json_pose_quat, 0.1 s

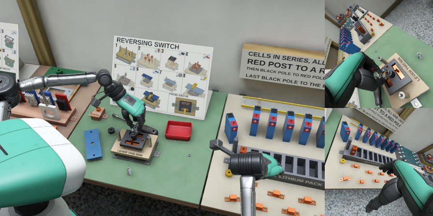R 535 -308 1069, 0 0 -100, 100 0 0, 96, tips 15 -12 123, 21 106 124, 4 106 125, -13 107 122, -28 104 102. L 523 186 958, -1 -1 -100, -34 94 0, 1, tips 15 -36 124, 16 -60 125, 7 -43 68, -10 -41 60, -21 -40 54. Base. Camera -41 -550 1926, 50 52 -69, 68 -73 -5
{"right": {"position": [0.535, -0.308, 1.069], "rotation": [0.000, -0.707, -0.707, 0.000], "gripper": 0.096, "thumb": [0.015, -0.012, 0.123], "index": [0.021, 0.106, 0.124], "middle": [0.004, 0.106, 0.125], "ring": [-0.013, 0.107, 0.122], "little": [-0.028, 0.104, 0.102]}, "left": {"position": [0.523, 0.186, 0.958], "rotation": [0.005, 0.174, -0.985, 0.003], "gripper": 0.001, "thumb": [0.015, -0.036, 0.124], "index": [0.016, -0.060, 0.125], "middle": [0.007, -0.043, 0.068], "ring": [-0.010, -0.041, 0.060], "little": [-0.021, -0.040, 0.054]}, "base": [0.000, 0.000, 0.000]}

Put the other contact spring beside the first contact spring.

{"left": {"position": [0.523, 0.186, 0.977], "gripper": 0.000, "thumb": [0.016, -0.041, 0.123], "index": [0.017, -0.056, 0.124], "middle": [0.007, -0.043, 0.069]}}
